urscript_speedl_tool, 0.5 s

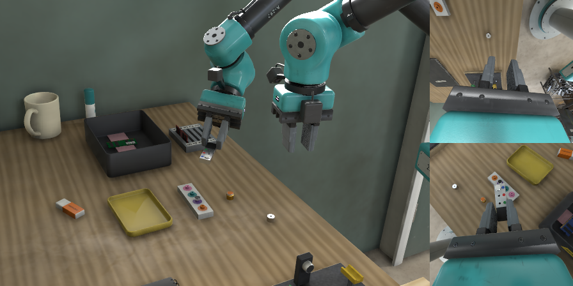R 12 485 972, -23 56 -79, -97 -11 21, 21. L 165 419 840, 0 100 -1, 97 0 23, 26. Camera 1421, 2 45 89, 100 -3 0

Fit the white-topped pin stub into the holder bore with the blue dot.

speedl(in_tool([0.120, 0.244, 0.162, -1.28, 0.02, 0.57]), a=5) # right
rq_move(255) # right
speedl(in_tool([-0.172, 0.055, -0.046, 0.00, 0.00, 0.00]), a=5) # left
rq_move(186) # left
